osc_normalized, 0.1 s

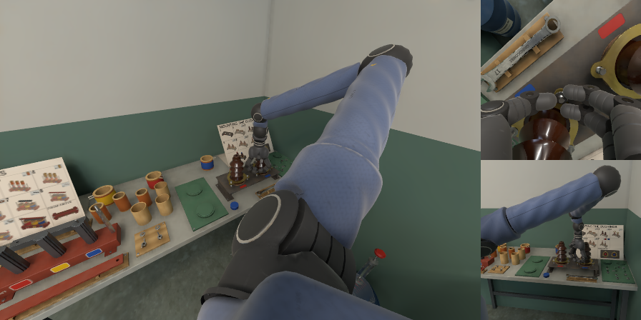R 283 -838 75, 1 0 -100, 97 23 1, 6, tips 0 -18 159, 15 12 160, -15 10 161. Base. Head -68 32. Camera 85 -93 641, 32 -78 -53, -93 -38 0

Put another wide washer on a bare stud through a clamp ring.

[0.000, 0.000, 0.000, 0.000, 0.000, 0.000, 0.93, 0.000, -0.013, 0.003, 0.000, 0.013, 0.003, 0.000, 0.006, 0.001, 0.000, 0.000, 0.000, 0.000, 0.000]
